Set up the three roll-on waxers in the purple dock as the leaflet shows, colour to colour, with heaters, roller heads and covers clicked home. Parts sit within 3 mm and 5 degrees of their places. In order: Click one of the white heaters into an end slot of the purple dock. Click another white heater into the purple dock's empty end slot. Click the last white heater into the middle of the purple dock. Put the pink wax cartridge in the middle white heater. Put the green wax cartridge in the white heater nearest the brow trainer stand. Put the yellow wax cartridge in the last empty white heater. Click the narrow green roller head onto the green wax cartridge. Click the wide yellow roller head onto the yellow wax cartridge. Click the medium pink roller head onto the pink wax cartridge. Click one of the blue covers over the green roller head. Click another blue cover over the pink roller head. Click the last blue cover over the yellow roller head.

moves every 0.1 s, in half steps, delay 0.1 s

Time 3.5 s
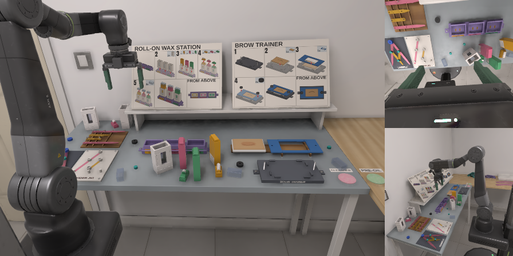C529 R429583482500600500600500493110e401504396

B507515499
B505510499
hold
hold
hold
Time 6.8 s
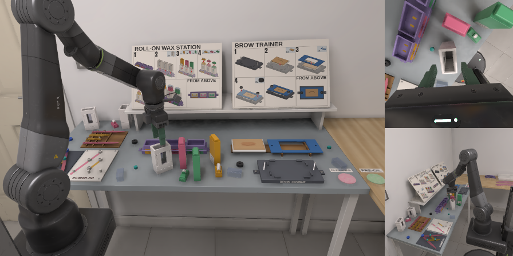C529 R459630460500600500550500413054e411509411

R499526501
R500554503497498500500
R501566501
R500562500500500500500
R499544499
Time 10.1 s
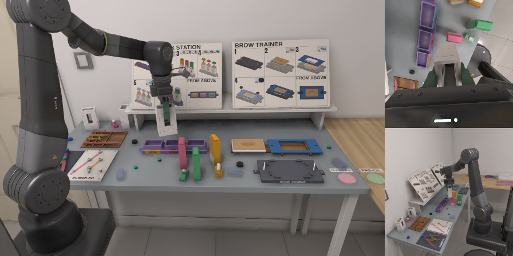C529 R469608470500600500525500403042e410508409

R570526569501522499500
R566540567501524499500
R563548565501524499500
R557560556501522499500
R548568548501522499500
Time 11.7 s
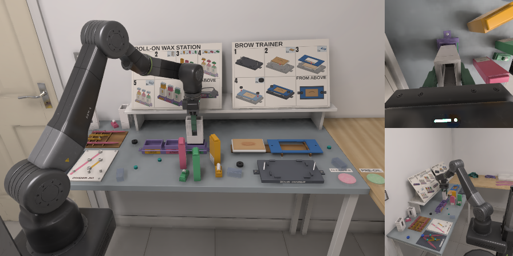C529 R493636494500600500493500400042e434532439

R499522496
R497524497
R499522499
R497520497
R499524499
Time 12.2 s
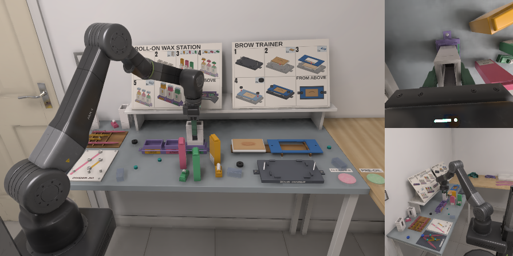C529 R493640494499600501492501400042e435533440

R499526499
R496522499
R496512499
R496502499
R496498499
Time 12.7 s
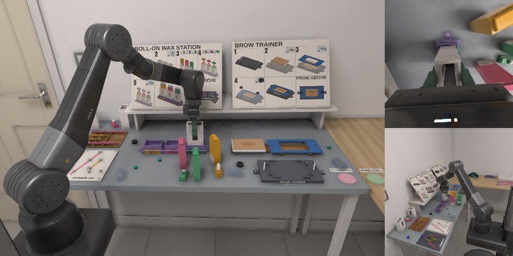C529 R493641494499600501492501400042e435533440

hold
hold
R497500497500502500540
hold
hold
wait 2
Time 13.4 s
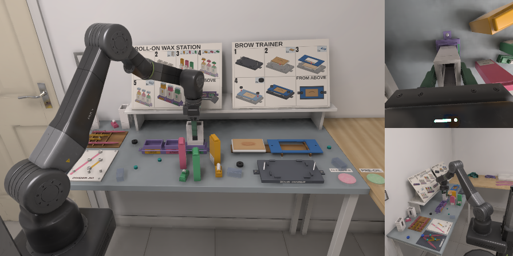C529 R493641494499600501492501400070e435533440

R499496499500500500500
hold
hold
R497482497
R497454497
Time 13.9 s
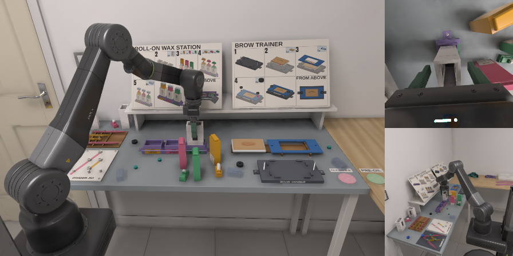C529 R493641494499600500492500400082e435533440

R494432497500498500500
R490428496500494500500
R467444493500486500500
R433464488500476500500
R405482485499470499500
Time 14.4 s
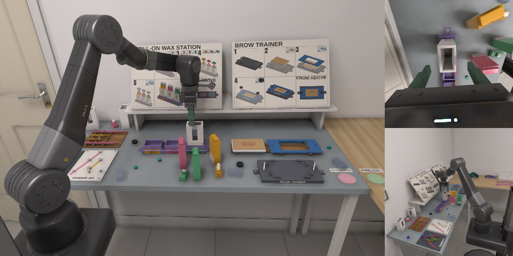C529 R486625493499600500502500400082e428525434

R394492485499466499500
R390500490499464501500
R388504497499464501500
R387504504500464500500
R387502509500464500500
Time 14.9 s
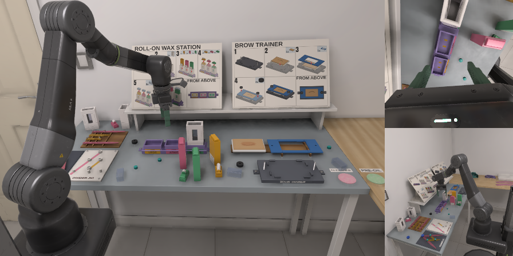C529 R457625492500600499535499406082e412516428

R390502515501464501500
R391504522501464501500
R391504528500464500500
R393502535499464501500
R397502539499464501500
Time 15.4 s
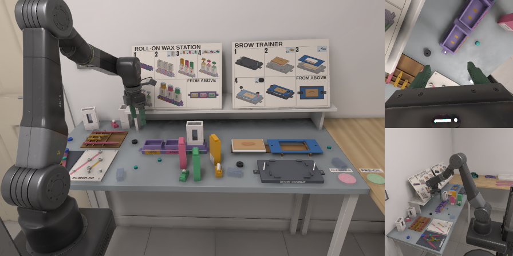C529 R428626499500600499564499423082e399515429

R399504543501464501500
R401504549501464501500
R403502553501464501500
R406502559501464501500
R409502562500464500500
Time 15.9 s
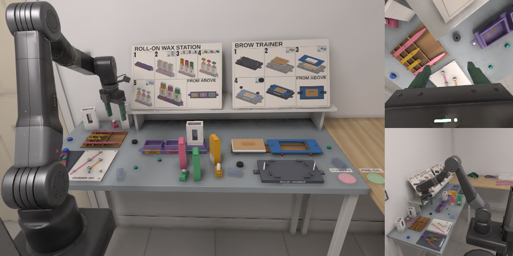C529 R402627513500600500586500449082e388518436

R413504563500464500500
R414504567501464501500
R417502570501464501500
R419502571501464501500
R419502574501464501500
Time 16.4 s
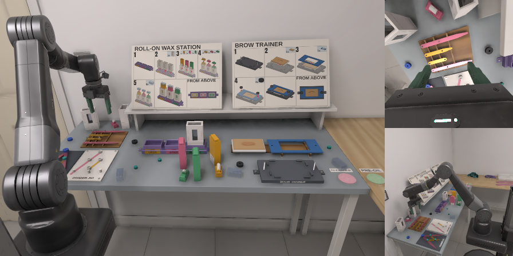C529 R381628530501600499597499477082e380526446

R421502577501464501500
R426502578500464500500
R427504580500464500500
R436504574501468501500
R451502558501474501500
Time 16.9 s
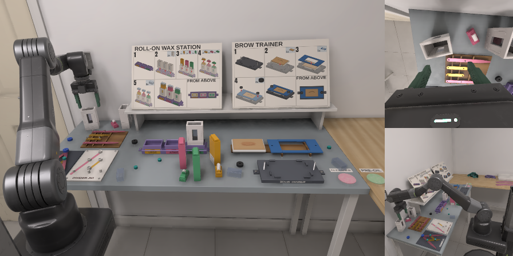C529 R359630553501600499599500513082e367548464

R469498537501484501500
R487498516
R499498501501498501500
R503498497
hold
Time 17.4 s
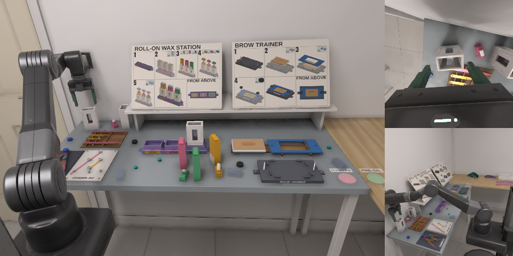C529 R355630558500600500598500521082e364554467

R504512499
R507540499
R507560499
R506564497
R503552497
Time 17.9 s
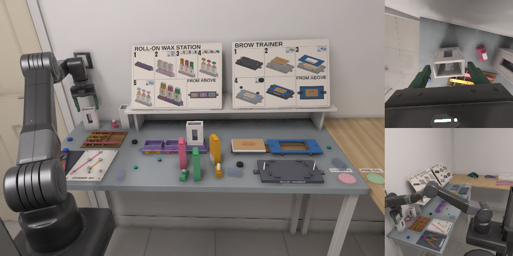C529 R356641558500600500598500520082e364557469

R501534496
R500516497
hold
hold
R501498499
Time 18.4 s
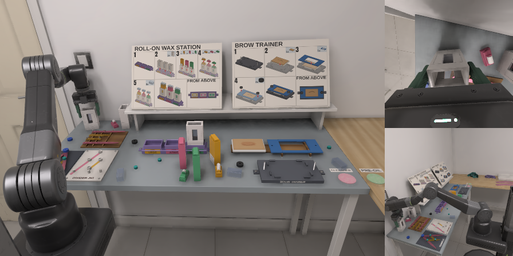C529 R355646558500600500598500520082e364559470

hold
hold
R503498497
R504496496
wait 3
R501498499500500500460
R503498497500500500460
R503498497503500500460
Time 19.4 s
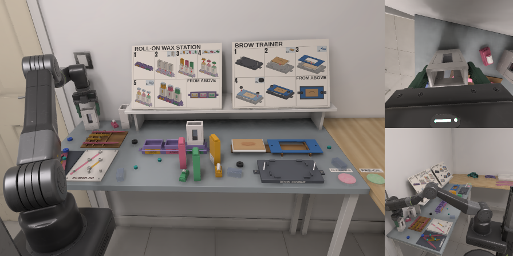C529 R356646558500600500598500520082e364559470

hold
R501498499500500500500
R501500499499500501460
R501500499500500500490
R500500497500500500490
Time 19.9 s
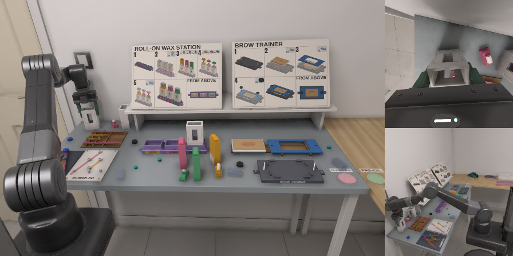C529 R356645558500600500598500520070e364558470

R500500497500500500490
hold
hold
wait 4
R501470499
R503442497
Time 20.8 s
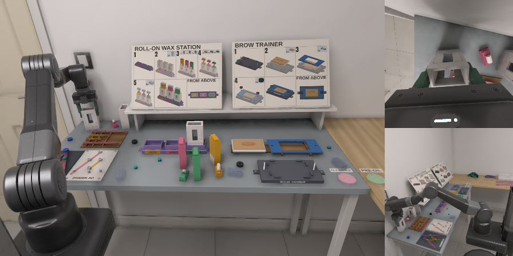C529 R356644558500600500598500520070e364558469

R510426490501502501500
R518430476500504500500
R536440454500506500500
R555456436500506500500
R567470423499508501500
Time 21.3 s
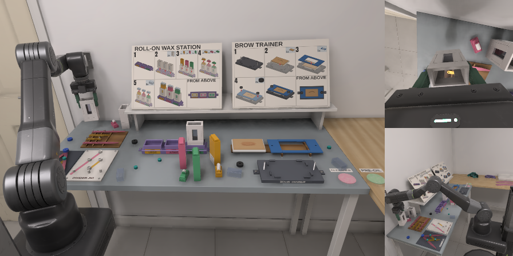C529 R361629551500600501599500517070e367547463

R573482420499508501500
R576492420500508500500
R577496422499508499500
R580498424499506499500
R583500427500506500500
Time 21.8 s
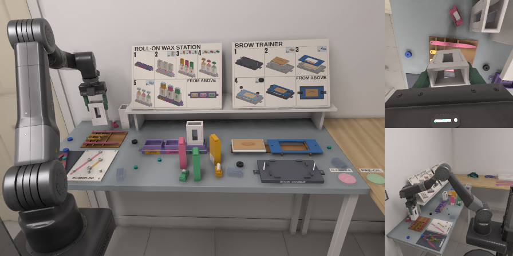C529 R383627529500600500600500510070e380526446

R583502430500508500500
R586502433499508499500
R587502437499508499500
R590502440500508500500
R593504445500506500500
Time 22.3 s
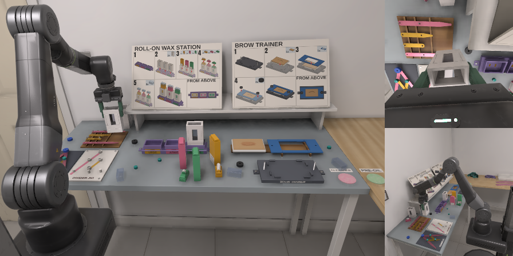C529 R406628512500600500600500502070e390518435

R596504448499506499500
R599504454499508499500
R600502458500508500500
R602502465500508500500
R600504472500508500500
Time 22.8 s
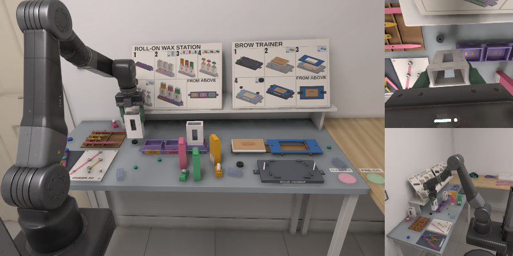C529 R430629501499600500600501497070e399516432

R583504481499506499500
R562502488500504497500
R534498494
hold
hold
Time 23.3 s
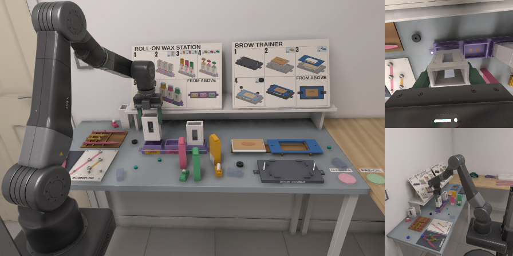C529 R447630497500600500600500493070e408518432

hold
hold
hold
R496498499
hold
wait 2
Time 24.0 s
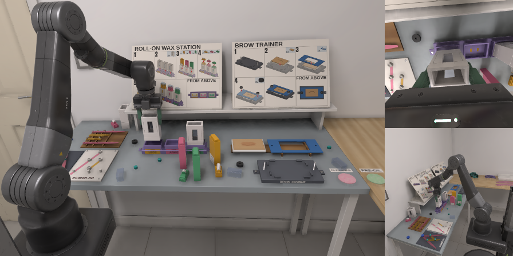C529 R446630498500600500600500493070e408518432

R497512497500502500500
R496528499
R496530499
R499522499503500500500
R500520497
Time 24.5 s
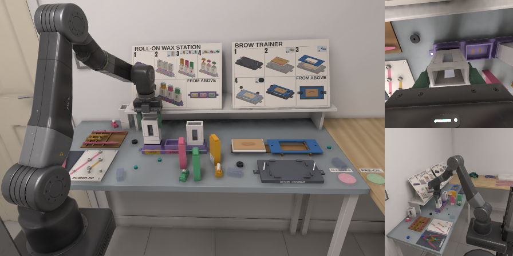C529 R446635498500600500600500492070e409519435

R499524496
R499524499
R499522499
R499520499
R499526499
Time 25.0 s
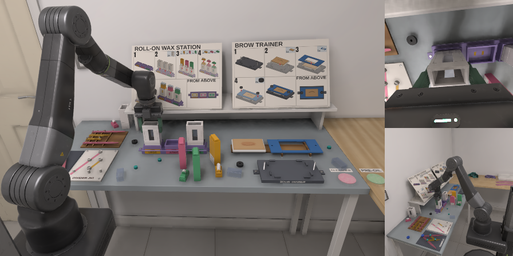C529 R446640498500600501600500492070e410521437

hold
hold
R500512497
R500502497
R500500497
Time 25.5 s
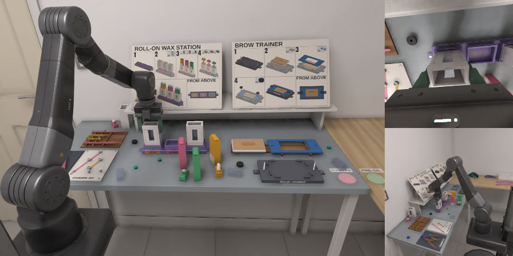C529 R446640498500600501600500492070e410521437

hold
hold
R500498497500500500500
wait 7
R500498497500500500510
R500498497500500500508
hold
hold
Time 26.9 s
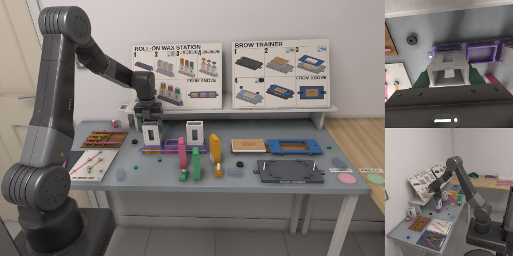C529 R446640498500600501600500492070e409521437

R499492499
R499470499
R497444497
R493430499
R483428500
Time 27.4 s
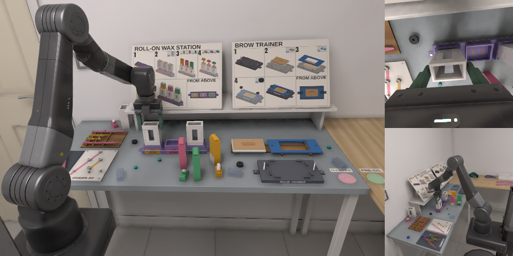C529 R446632497500600501600500492078e408517432

R458440503499498501500
R431454508
R408470514500498500500
R400480519500498500500
R400488528500496500500
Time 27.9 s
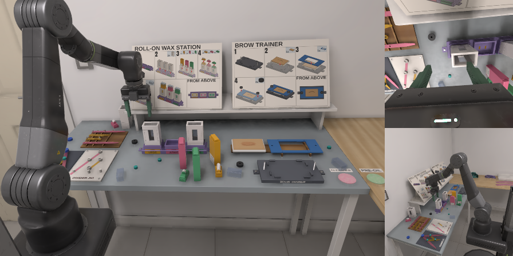C529 R433620499500600501600500493078e401513426

R403494536
R407500546499498501500
R414504556499498501500
R427504571
R440506581501496501500
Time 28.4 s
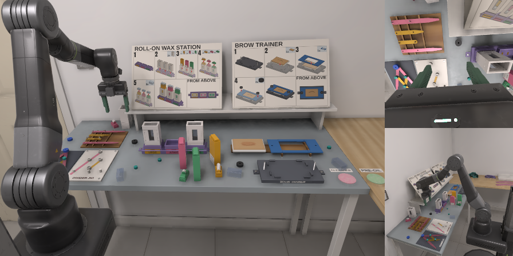C529 R407619511500600500600500495078e391516432

R458506591
R475506596501498501500
R491504600500498500500
R501504602500496500500
R512506602
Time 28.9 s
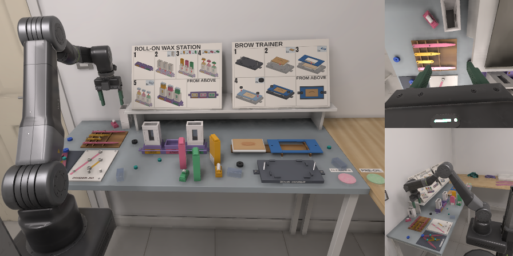C529 R397621536500600499600500498078e386529450

R519504595501498501500
R522502578
R519500555503498500500
R510500527
hold
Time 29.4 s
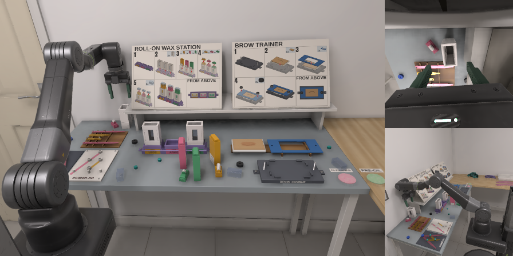C529 R402622559500600499600500500078e388549468

hold
hold
R501498499500500500476
hold
hold
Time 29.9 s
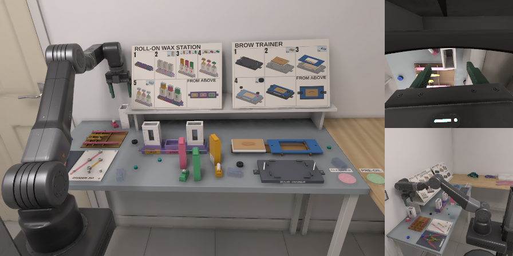C529 R402622560500600500600500500078e388551469

hold
hold
hold
R500508497
R500544497
R500582497
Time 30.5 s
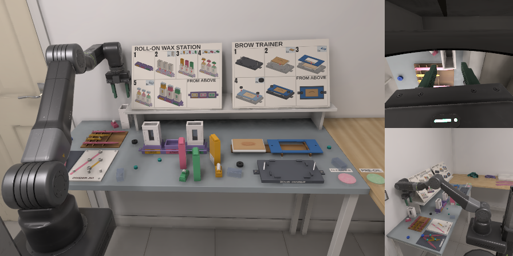C529 R402624560500600500600500500054e388551469

R499600499
R500592497
R500562497
R500528497
R500508497
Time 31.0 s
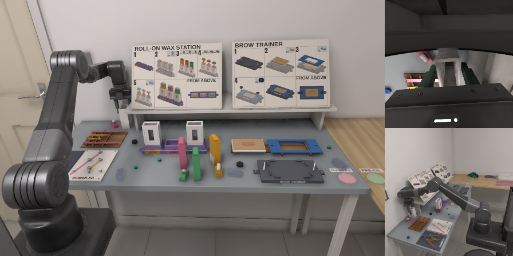C529 R402645560500600500600500500054e388557473

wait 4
R500498497500500500460
R500498497500500500460
R501498499500500500460
hold
hold
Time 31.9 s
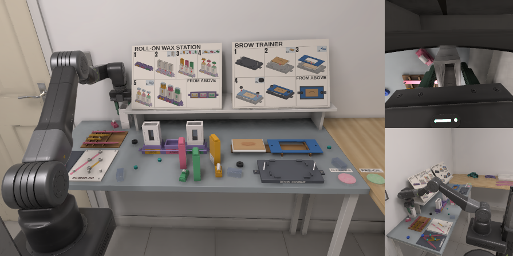C529 R402646560500600500600500500048e388557473

R499498499500500500460
R499498499500500500490
R500498497500500500490
R500498497500500500490
hold
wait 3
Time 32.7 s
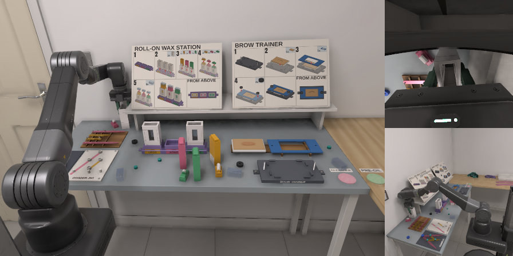C529 R402646560500600500600500500042e388557473

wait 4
R503468497
R501440496
R496426484
R487434468
R478444439
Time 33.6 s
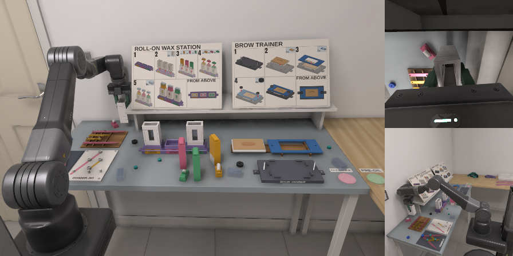C529 R401635558500600500600500500042e388553470

R474452413
R475458397
R481462394500498500500
R492462394500488500500
R503460394499476501500
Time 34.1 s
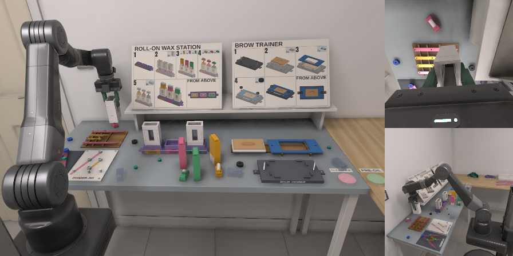C529 R396624534500600501600500502042e385530451

R518456397499470501500
R535456402499466499500
R553454412499464499500
R569456422499462501500
R583458436499462501500
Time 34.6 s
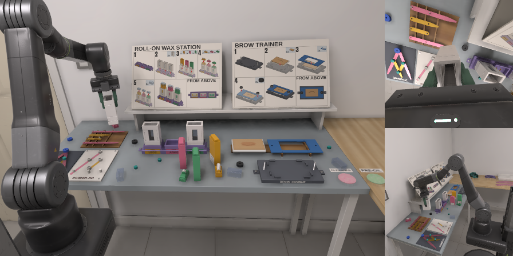C529 R404613508500600500595500531042e389514428

R593458448499464499500
R599460460499464499500
R603464469500464500500
R606466478501464499500
R609468484500462497500
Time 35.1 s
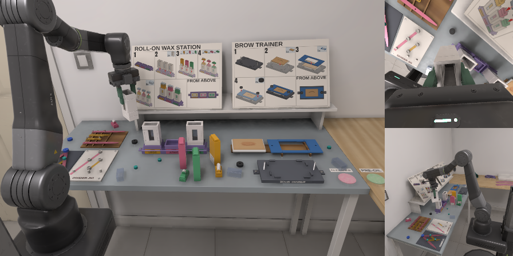C529 R429603497499600500579501561042e397509417

R609470489499462499500
R609474495500464500500
R609480498501464499500
R606490501501466499500
R588510502500470500500
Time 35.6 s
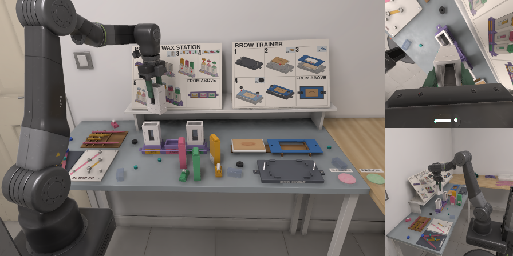C529 R458597495500600500554500584042e408512420

R562536502500472500500
R531566500500470497500
R510588499500468497500
R499602499501466499500
R496604499500466500500
